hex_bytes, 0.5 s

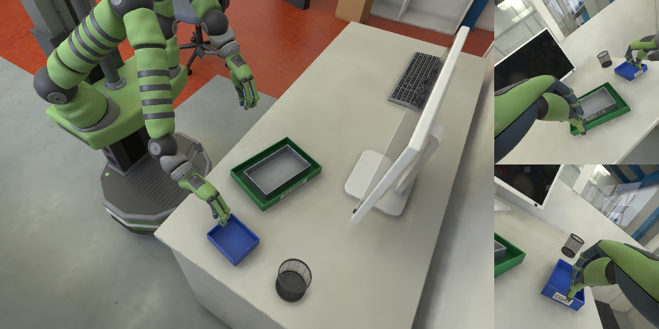R -86 759 407, 28 92 -29, 65 -40 -65, 22, tips 15 23 147, 23 60 143, 6 60 143. L -10 627 749, 14 98 -16, -63 21 75, 18, tips 15 -25 146, 23 -58 144, 6 -58 144. Camera 1578, 0 79 62, 100 0 0

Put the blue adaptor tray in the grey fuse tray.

7FA76596A800800800CEE8008008008008008008008008008057FC7FF800800800D91800800800800800800800800800
